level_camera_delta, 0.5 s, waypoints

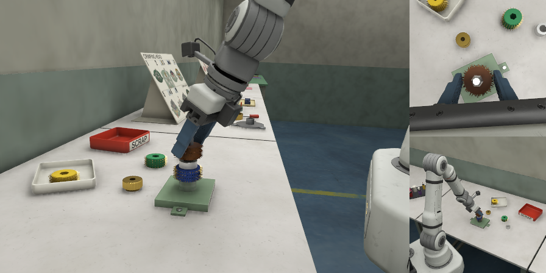R -23 157 533, -42 88 23, 48 0 88, 52. Camera 254, 1 25 97, 100 -4 0

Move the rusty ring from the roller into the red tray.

R501438499500500500490
